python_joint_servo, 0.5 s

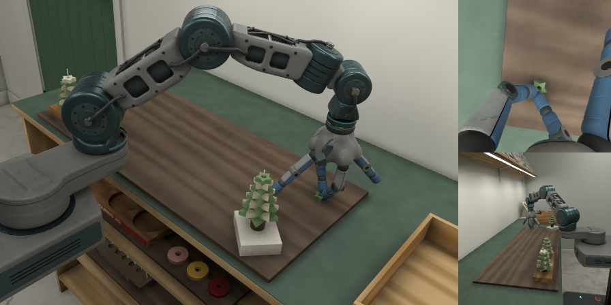R joints -1 49 46 65 0 69 -105, 555 -364 38, 0 0 -100, 55 83 0, 0, tips 0 -8 158, 123 0 139, 0 10 158, -123 0 139. Torso joints 563. Base. Camera -202 -710 639, 64 54 -54, 67 -74 6
arm.servo_j([-0.022, 0.863, 0.805, 1.140, -0.001, 1.199, -1.827])
arm.gripper.move(0.000)
arm.move_thumb(0.000, -0.008, 0.158)
arm.move_index(0.123, 0.000, 0.139)
arm.move_middle(0.000, 0.010, 0.158)
arm.move_ring(-0.123, 0.000, 0.139)
torso.move(0.563)
base.move(0.000, 0.000, 0.000)

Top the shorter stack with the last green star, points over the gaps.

arm.servo_j([-0.125, 0.950, 0.674, 1.283, 0.000, 1.186, -1.813])
arm.move_thumb(0.000, 0.004, 0.150)
arm.move_index(0.109, 0.000, 0.149)
arm.move_middle(0.000, -0.010, 0.145)
arm.move_ring(-0.109, 0.000, 0.149)
